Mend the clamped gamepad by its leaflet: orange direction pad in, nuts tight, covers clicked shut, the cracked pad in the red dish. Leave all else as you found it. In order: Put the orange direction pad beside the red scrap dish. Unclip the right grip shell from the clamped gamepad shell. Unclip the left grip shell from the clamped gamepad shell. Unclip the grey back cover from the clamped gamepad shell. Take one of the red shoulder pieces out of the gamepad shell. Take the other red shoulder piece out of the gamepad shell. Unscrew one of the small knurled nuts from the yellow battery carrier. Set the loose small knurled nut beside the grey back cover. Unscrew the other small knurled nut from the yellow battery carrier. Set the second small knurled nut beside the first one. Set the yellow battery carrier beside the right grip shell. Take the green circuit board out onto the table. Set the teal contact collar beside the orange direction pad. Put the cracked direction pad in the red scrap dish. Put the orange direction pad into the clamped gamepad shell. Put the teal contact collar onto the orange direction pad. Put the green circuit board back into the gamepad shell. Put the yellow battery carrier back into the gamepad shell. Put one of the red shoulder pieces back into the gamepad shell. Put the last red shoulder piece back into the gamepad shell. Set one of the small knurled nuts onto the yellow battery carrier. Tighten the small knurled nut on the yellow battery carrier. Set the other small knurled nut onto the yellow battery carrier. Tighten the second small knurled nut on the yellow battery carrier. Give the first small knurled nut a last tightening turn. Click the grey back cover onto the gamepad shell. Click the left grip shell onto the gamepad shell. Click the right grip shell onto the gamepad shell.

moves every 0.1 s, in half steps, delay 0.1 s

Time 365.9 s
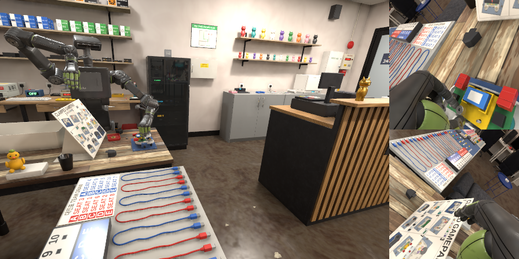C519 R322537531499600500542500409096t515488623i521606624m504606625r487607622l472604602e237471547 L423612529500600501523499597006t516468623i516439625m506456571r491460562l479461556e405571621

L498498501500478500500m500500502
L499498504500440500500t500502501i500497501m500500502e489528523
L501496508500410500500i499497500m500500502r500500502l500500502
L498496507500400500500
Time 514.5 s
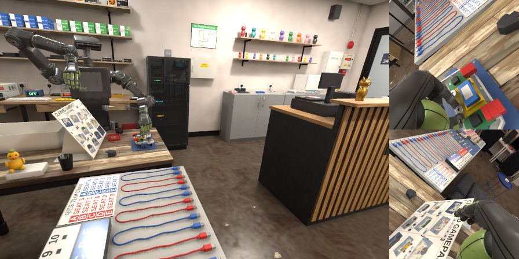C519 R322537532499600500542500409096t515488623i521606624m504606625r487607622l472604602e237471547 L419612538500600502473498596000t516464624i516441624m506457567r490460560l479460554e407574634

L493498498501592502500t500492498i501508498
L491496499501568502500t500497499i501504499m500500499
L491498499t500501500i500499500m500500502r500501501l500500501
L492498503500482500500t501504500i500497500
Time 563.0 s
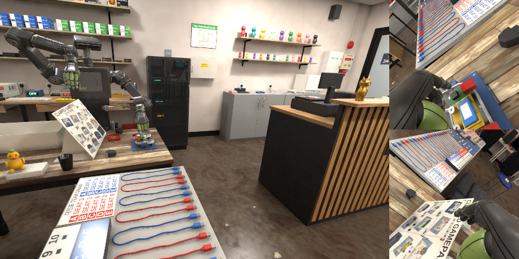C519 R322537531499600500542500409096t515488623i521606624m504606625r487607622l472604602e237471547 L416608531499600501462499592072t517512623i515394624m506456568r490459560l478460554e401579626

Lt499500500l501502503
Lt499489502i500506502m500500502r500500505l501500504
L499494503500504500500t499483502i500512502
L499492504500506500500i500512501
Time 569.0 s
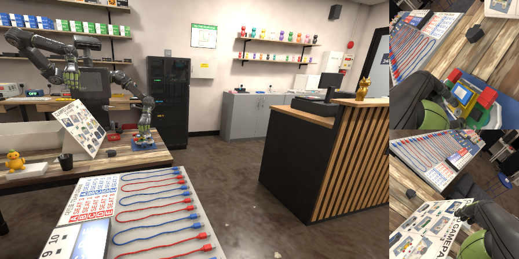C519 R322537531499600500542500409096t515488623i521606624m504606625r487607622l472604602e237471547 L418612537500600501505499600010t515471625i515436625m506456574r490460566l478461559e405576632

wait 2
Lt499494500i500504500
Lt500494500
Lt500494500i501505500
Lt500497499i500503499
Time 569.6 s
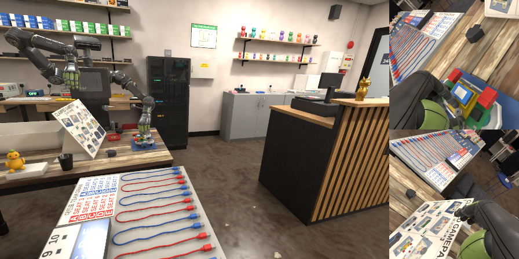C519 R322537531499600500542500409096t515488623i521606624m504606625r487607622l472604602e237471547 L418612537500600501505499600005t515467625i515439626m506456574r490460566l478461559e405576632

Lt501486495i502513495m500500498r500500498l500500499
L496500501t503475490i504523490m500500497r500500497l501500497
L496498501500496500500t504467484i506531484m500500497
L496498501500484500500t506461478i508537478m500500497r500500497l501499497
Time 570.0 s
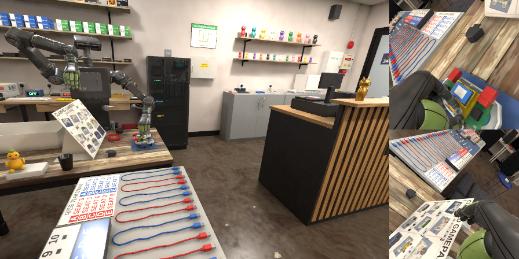C519 R322537531499600500542500409096t515488623i521606624m504606625r487607622l472604602e237471547 L418612537500600501504499600001t514465624i516441625m506456572r490460564l479461558e405576632

L496498501500472500500i508537477m500500497r500500497l501499498
L494498502500468500500t508461478m500500497l500500498
L494496500500468500500t508464480i508535479m500500497r500500497l500500498
L494496500500468500500t508466482i507534481m500500497l500500498
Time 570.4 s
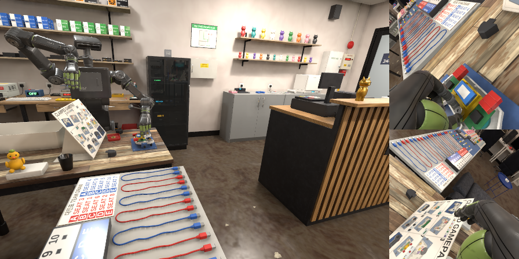C519 R322537531499600500542500409096t515488623i521606624m504606625r487607622l472604602e237471547 L419612537500600501484499599000t512462623i516442624m507456569r490460561l479460555e404578633

L494496500500468500500t508468484i506531483m500500497r500499497l500499498
L494496500500468500500t509471486i506528486m500500497l500499498
L494496500500466500500t511474488i505526488m500500497r500499498l500499498
L494496502500466500500t511476489i504524489m500500497r500499498
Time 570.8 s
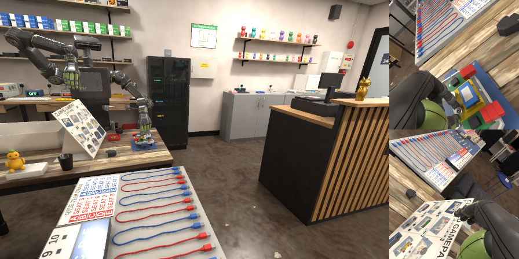C519 R322537531499600500542501409096t515488623i521606624m504606625r487607622l472604602e237471547 L419612537500600501461499592000t509462623i516443624m507456565r490459558l478459552e402580633

L494496502500468500500t512477490i504522490m500499498l500499499
L494496500500468500500t513479492i504520491r499499499
L492496501500472500500t508486496i501514495r500499500
L492496501500484500500t502497499i499503499m500501501r500500501
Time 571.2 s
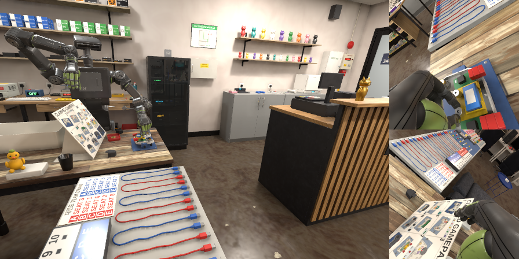C519 R322537531499600500542500409096t515488623i521606624m504606625r487607622l472604602e237471547 L419612537500600501440499580000t509462623i517442625m507455563r490458556l478458551e399583630

Lt501501500i500499500l500501500
Lt501504500i500497500r500501500
L496496501i500497500
hold
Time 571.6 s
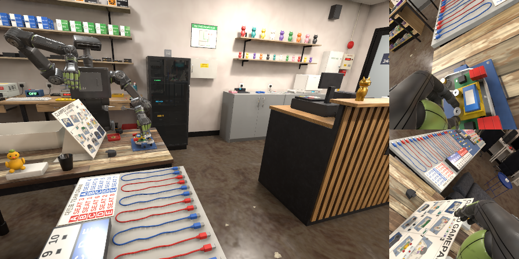C519 R322537531499600500542500409096t515488623i521606624m504606625r487607622l472604602e237471547 L418612537499600501437499578003t508465623i516439625m507456564r490458557l478459551e398583629

L500496500500510500500t501502500
L507498502500548500500
L508498504500582500500t501503500m500500501r500500501l501500501
L501498502500596500500t501502500m500500502r500500502
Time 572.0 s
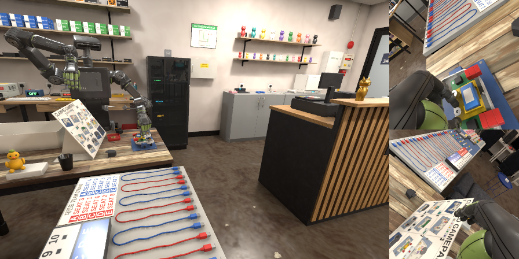C519 R322537531499600500542500409096t515488623i521606624m504606625r487607622l472604602e237471547 L419612537500600502457498590005t509467623i516438625m507456564r490459557l478459551e400582631

L493498498500586500500t506498501i500503500m499500510r500501509l501502509
L492498496498550501500
L496498499498512501500i499499500
L496498501500486500500t502500500i500501500
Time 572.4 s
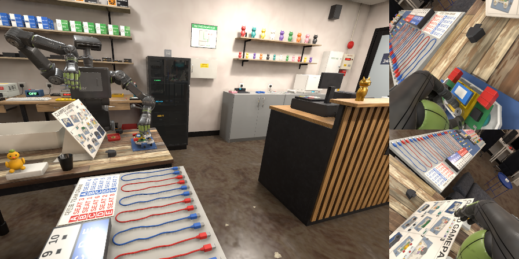C519 R322537531499600500542500409096t515488623i521606624m504606625r487607622l472604602e237471547 L418612537500600501504499600004t514467624i516440625m506456573r490460565l479461559e405576632

L497498503500472500500t503482493i503518493m500500499r500500499l500499499
L496498501500468500500t505466483i507534482m500500497r500500497l501500497
L498498501500468500500t507458475i509541473
L496498501500468500500t508460477i509540474m500500497r500500497l501500497
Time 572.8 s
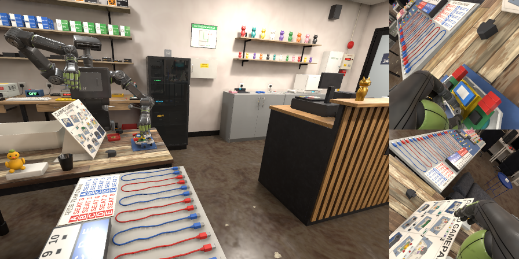C519 R322537531499600500542501409096t515488623i521606624m504606625r487607622l472604602e237471547 L418612537500600501485499599000t513464623i516442624m506456572r490460564l479461558e404577633

L494496500500466500500m500500497r500500497
L492496501500466500500t512462478l500500497
L492496501500468500500t513464479m500500497r500500497l500500498
L494496502500468500500t514465480i508537477m500500497l500500498
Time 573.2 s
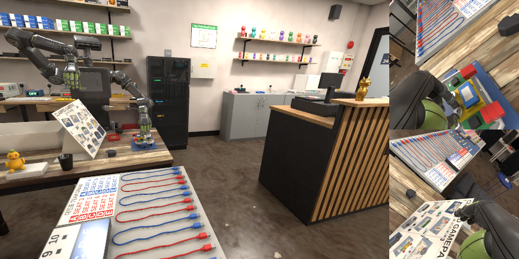C519 R322537531499600500542500409096t515488623i521606624m504606625r487607622l472604602e237471547 L419612537499600501460499592000t508460621i516443624m506456569r491460561l479461555e402580633

L494496502502468499500t515468482i508535479r500499497l500499498
L492496503502468499500t516470484i507533481m500500497l500499498
L492496503500472500500t511480491i504522489m500500499r500500499l500500499
L492496503500484500500t503495499i501505498m500500501r500501501l500501501
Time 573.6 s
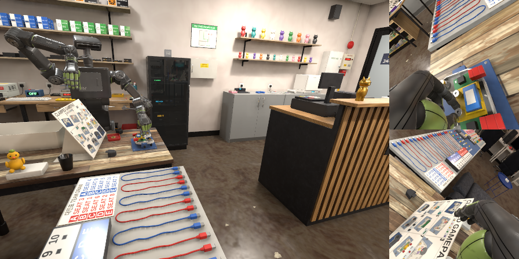C519 R322537531499600500542501409096t515488623i521606624m504606625r487607622l472604602e237471547 L419612537499600501440499580000t507459621i517444624m506456565r491459557l479460552e399582630

Lt501502500i500498500
Lt501504501i500497500
hold
hold
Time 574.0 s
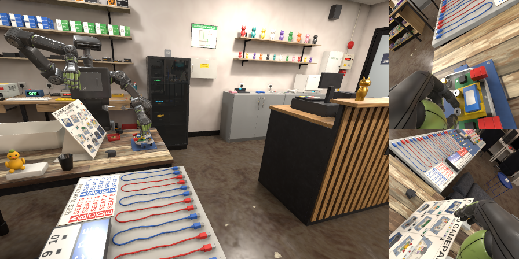C519 R322537531499600500542500409096t515488623i521606624m504606625r487607622l472604602e237471547 L418612537499600501436499577000t505461621i517439624m506456567r491460559l479461553e398583630

L500498500502512499500t502502500
L505498503502548499500
L508498504500582500500
L501498502498596501500
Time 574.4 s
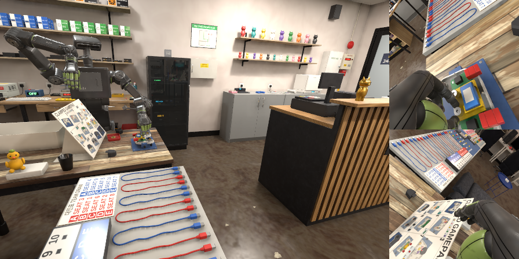C519 R322537531499600500542500409096t515488623i521606624m504606625r487607622l472604602e237471547 L418612537500600502457498590002t507464621i516439624m506456567r491460559l479461554e400581631

L493498498498586501500t508502503i499496501m500501507r499500507l500500506
L493498498498550501500i499496501
Li499496501m500500506
Lt503491497i501509497m500499501r500499501
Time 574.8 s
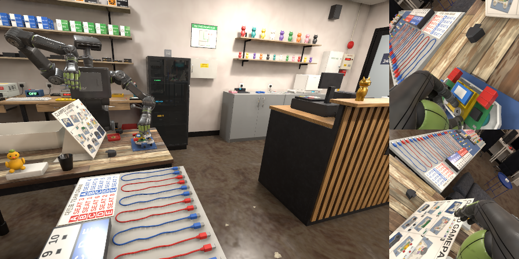C519 R322537531499600500542500409096t515488623i521606624m504606625r487607622l472604602e237471547 L418612537500600501505500600005t514467624i516437625m506457573r490460565l478461559e406575633

Lt504473488i504526489m500500498r500499498l501499498
Lt507460477i508539478m500500497r500500497
Lt506464480i505533481m500500497r500500497l501499497
Lt507462477i504535478m500500497r500500497l501500498
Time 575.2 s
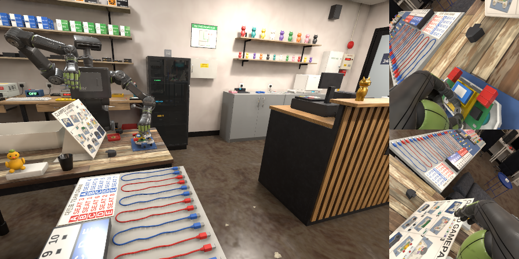C519 R322537531499600500542501409096t515488623i521606624m504606625r487607622l472604602e237471547 L418612537500600500504500600000t514463623i519442624m506457571r490460563l479460557e406575633

L498496501500496500500t509461476i506535478m500500497r500500497l500500498
L500496500500484500500m500500497r500500497l500500498
L500496500500472500500m500500497l500500498
L500496500499468498500m500500497r500499497l500499498
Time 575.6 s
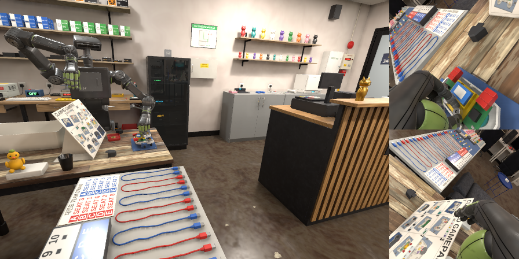C519 R322537531499600500542500409096t515488623i521606624m504606625r487607622l472604602e237471547 L418612537499600501497499600000t512463623i517442623m506456568r490460560l479460555e406576633

L500496500499466498500
L500496500500466500500t513461476m500500497r500499498l500499498
L500494500500466500500
L503494501501466497500
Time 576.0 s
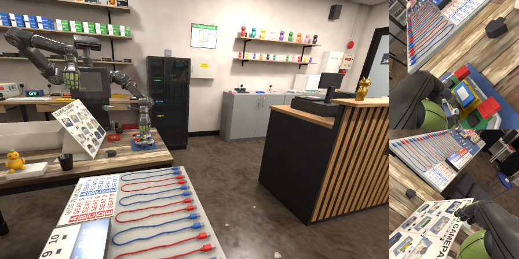C519 R322537531499600500542500409096t515488623i521606624m504606625r487607622l472604602e237471547 L417612537499600501473499596000t508462622i517442623m506456564r490459557l478459552e404578634

L503494501501468497500t517462477m500499499r500499499l500499499
L501494502499468498500
L501494502500466500500
L501494504500466500500t518461476r499499499
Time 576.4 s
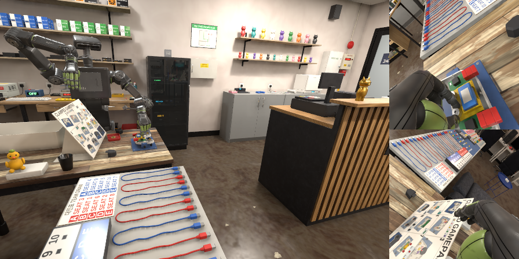C519 R322537531499600500542501409096t515488623i521606624m504606625r487607622l472604602e237471547 L417612537499600501451499587000t508462622i518443623m506455563r490458556l478458551e401581632

L501494504502470499500t512473488i503524488r500499500
L501494502501482497500t502493498i500506498r500500501
Lt499501500i500499500r500501500
L499496503500500500500t499501500i500498500
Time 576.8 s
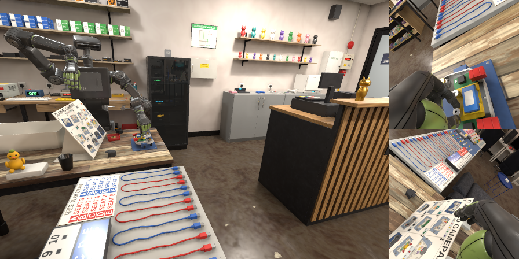C519 R322537531499600500542501409096t515488623i521606624m504606625r487607622l472604602e237471547 L418612537500600501436499577000t508464623i518442624m506455563r490458557l478458551e399582629

hold
Lt500500499
L501496502500512500500
L505498503500548500500
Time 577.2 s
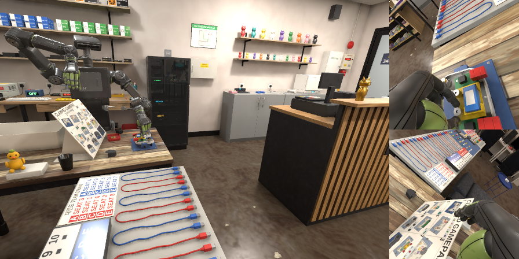C519 R322537531499600500542500409096t515488623i521606624m504606625r487607622l472604602e237471547 L418612537499600501437498578003t508465622i518439624m506455563r490458556l478458551e399582629

L506500504500582500500t507501502i497497501m500501511r500501510l501503508
L499498503500596500500t508493500i499504499m500501509r500501508l501503507
L493496498500586500500t508483495i501514495m500500505r500500504l501501503
L492498496498550501500t502506501i499498501m500500503r500500502l500500502
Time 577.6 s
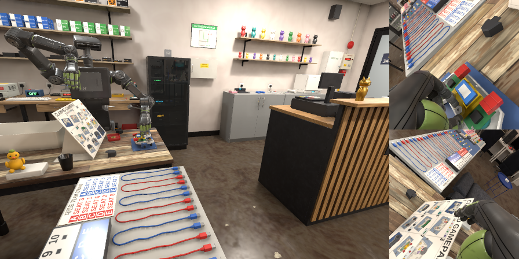C519 R322537531499600500542500409096t515488623i521606624m504606625r487607622l472604602e237471547 L419612538500600502490498599001t514464623i516438624m506457571r490460564l479461558e405577634

L493498498498518501500t501509502m500500502r500500502
Lt501509502i498495502r500500502
Lt501505501i499496502m500500502r500500502l500500501
Lt501500500i499496501
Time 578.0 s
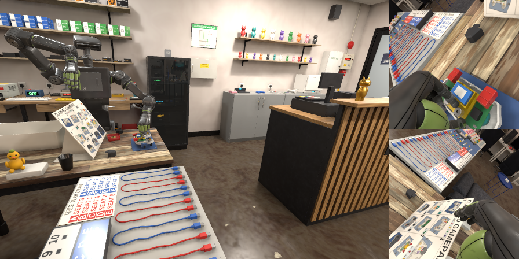C519 R322537531499600500542500409096t515488623i521606624m504606625r487607622l472604602e237471547 L418612537500600501505499600010t515472625i515437625m506457573r490460565l478461559e406575633

L498500501t500498500
hold
hold
hold
hold
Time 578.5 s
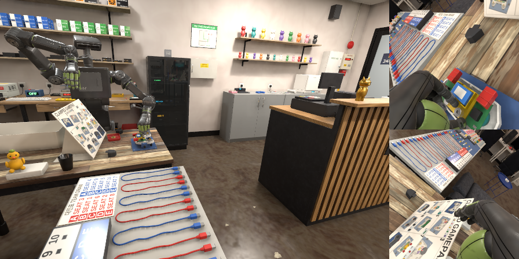C519 R322537531499600500542500409096t515488623i521606624m504606625r487607622l472604602e237471547 L418612537500600501505499600009t515470625i515436626m507457574r490460566l478461559e406575633

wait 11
Lt500494499i501505500
hold
Li501506500
Lt501489496i502511496m500500499r500500499
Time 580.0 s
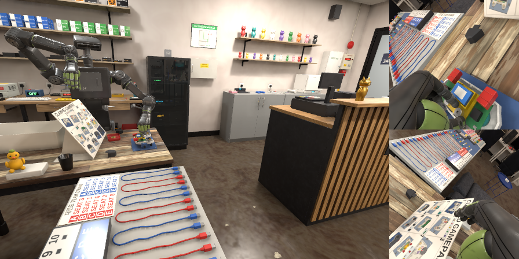C519 R322537531499600500542500409096t515488623i521606624m504606625r487607622l472604602e237471547 L418611537500600500505500600005t515467625i516438626m507457574r490460566l478461559e406575633

Lt502476490i504523489m500500497r500500497l501500498
Lt504467484i506530483
L496498501500492500500t504464481i506534480m500500497r500500497l501499497
L496498501500480500500t505459476i507538475m500500497r500500497
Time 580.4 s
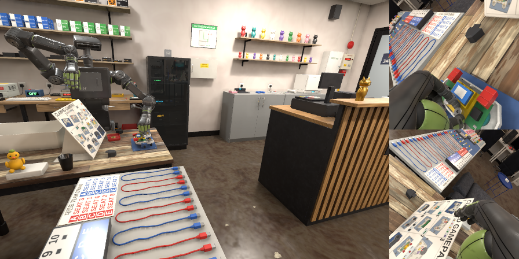C519 R322537531499600500542500409096t515488623i521606624m504606625r487607622l472604602e237471547 L418612537500600501505499600001t516465624i518442625m507457572r490460564l479461558e406575633

L498498501500470500500t506458475m500500497r500500497l501500498
L498498501500468500500t506459476m500500497r500500497l500500498
L498498501500468500500t507462478i508536478m500500497r500500497l500500498
L498498501500468500500t507464481i507533481m500500497l500500498
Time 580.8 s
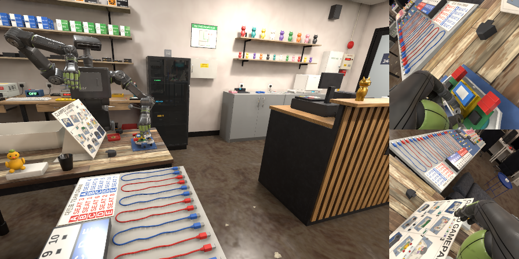C519 R322537531499600500542500409096t515488623i521606624m504606625r487607622l472604602e237471547 L418612537499600501485499599000t513464623i516442624m507456569r490460561l479460555e405576634

L498496501500468500500t508467483i506531483m500500497r500499497l500499498
L499496503502468499500t509469485i506528485m500500497l500499498
L501496502501468497500t510471487i505527487
L499496503499468498500t510473488i504525488m500499498r500499499l500499499
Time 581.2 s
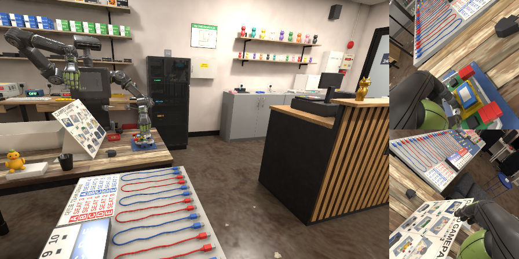C519 R322537531499600500542501409096t515488623i521606624m504606625r487607622l472604602e237471547 L418612537499600501462499593000t511464623i517442624m507456565r490459557l479459552e403579633

L499496503500466500500i504524488l500499499
L499498503500466500500t511475489i504523489r499499499
L499496503501474497500t506487496i501512496
Lt501500500i499500500m500501501r500501500l500501501
